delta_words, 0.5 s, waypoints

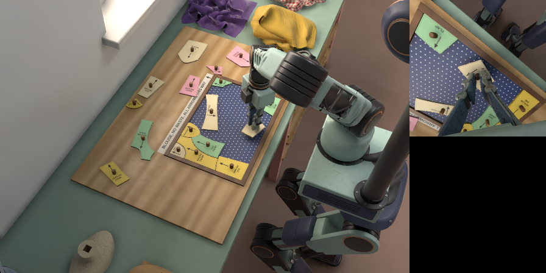R 160 1164 938, 0 100 0, 46 0 -89, 11. Base. Camera 1220, 0 80 60, 100 0 0

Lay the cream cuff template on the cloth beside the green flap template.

R right 32 down 4 away 45 ccw 20 close 11
